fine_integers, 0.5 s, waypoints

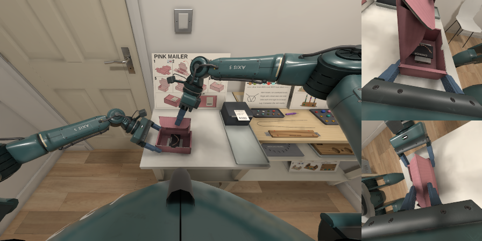R 449 8 128, -26 37 -89, 95 -9 -31, 30. L 425 87 21, -11 -81 -58, -99 13 0, 92. Base. Head 0 46. Camera 109 0 477, 70 0 -72, 0 -100 0
44888,833,12831,-20273,-17486,-631,2975,42496,8747,2102,15227,-17386,7797,9242,0,0,0,-15,8020

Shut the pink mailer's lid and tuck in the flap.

42494,1169,11692,-21183,-18968,-3172,2948,42540,8745,1975,15230,-17443,7801,9116,3,1,0,-8,8018
